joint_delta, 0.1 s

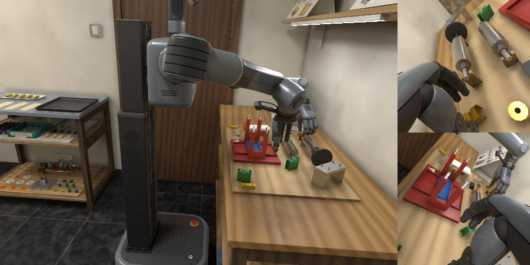R joints 44 99 -52 133 115 -44 -40, 439 -213 923, 1 0 -100, 26 97 1, 71, tips 17 3 124, 28 90 125, 6 90 125, -17 90 121. L joints 50 36 -32 58 86 -74 -69, 681 207 818, 7 -2 -100, -17 98 -3, 43, tips 17 -17 124, 26 -76 125, 6 -77 124, -15 -77 121. Torso joints 624. Base. Camera 200 -1069 1283, -4 93 -37, 100 6 4

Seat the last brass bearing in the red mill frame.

R500500500501500500501501t500500500i500499500m500500500r500500500 L549469489404509467470499t500500500i500500500m500501501r500500500 B500500500
